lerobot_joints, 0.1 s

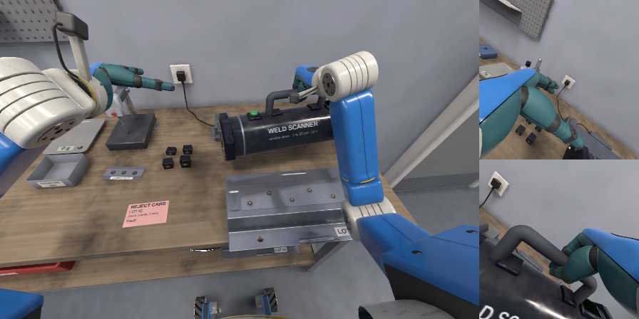R joints 36 23 2 120 14 -95 17, 627 -231 1157, 39 -1 -92, 92 -1 39, 0, tips 15 39 124, 21 46 124, 5 42 122. L joints 44 55 -14 142 36 -92 133, 537 130 1272, 61 -69 -39, -72 -68 9, 96, tips 15 12 123, 21 -106 124, 4 -106 125. Torso joints 669. Base. Head -6 48. Camera 135 -11 1457, 66 -7 -75, -10 -99 0
{"right_j1.pos": 36.0, "right_j2.pos": 23.3, "right_j3.pos": 1.6, "right_j4.pos": 120.2, "right_j5.pos": 13.7, "right_j6.pos": -95.2, "right_j7.pos": 17.3, "right_grip.pos": 0, "right_thumb_x.pos": 14.6, "right_thumb_y.pos": 38.9, "right_thumb_z.pos": 123.6, "right_index_x.pos": 21.0, "right_index_y.pos": 46.1, "right_index_z.pos": 124.2, "right_middle_x.pos": 5.1, "right_middle_y.pos": 42.4, "right_middle_z.pos": 122.0, "left_j1.pos": 44.4, "left_j2.pos": 55.2, "left_j3.pos": -14.4, "left_j4.pos": 142.1, "left_j5.pos": 35.8, "left_j6.pos": -92.3, "left_j7.pos": 132.7, "left_grip.pos": 100, "left_thumb_x.pos": 15.1, "left_thumb_y.pos": 11.9, "left_thumb_z.pos": 123.1, "left_index_x.pos": 21.2, "left_index_y.pos": -105.6, "left_index_z.pos": 124.3, "left_middle_x.pos": 4.1, "left_middle_y.pos": -106.2, "left_middle_z.pos": 125.3, "t1.pos": 668.5, "forward.pos": 0.0, "left.pos": 0.0, "turn_left.pos": 0.0, "pan.pos": -6.0, "tilt.pos": 48.0}

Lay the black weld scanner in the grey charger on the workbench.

{"right_j1.pos": 41.9, "right_j2.pos": 23.1, "right_j3.pos": 0.5, "right_j4.pos": 110.5, "right_j5.pos": 11.7, "right_j6.pos": -92.3, "right_j7.pos": 17.8, "right_grip.pos": 0, "right_thumb_x.pos": 18.9, "right_thumb_y.pos": 69.7, "right_thumb_z.pos": 109.3, "right_index_x.pos": 18.2, "right_index_y.pos": 26.1, "right_index_z.pos": 113.6, "right_middle_x.pos": 4.7, "right_middle_y.pos": 38.5, "right_middle_z.pos": 119.5, "left_j1.pos": 44.0, "left_j2.pos": 55.5, "left_j3.pos": -13.8, "left_j4.pos": 142.9, "left_j5.pos": 36.1, "left_j6.pos": -92.4, "left_j7.pos": 132.9, "left_grip.pos": 100, "left_thumb_x.pos": 15.1, "left_thumb_y.pos": 11.9, "left_thumb_z.pos": 123.1, "left_index_x.pos": 21.2, "left_index_y.pos": -105.6, "left_index_z.pos": 124.3, "left_middle_x.pos": 4.1, "left_middle_y.pos": -106.1, "left_middle_z.pos": 125.3, "t1.pos": 669.4, "forward.pos": 0.0, "left.pos": 0.0, "turn_left.pos": 0.0, "pan.pos": -6.0, "tilt.pos": 48.0}
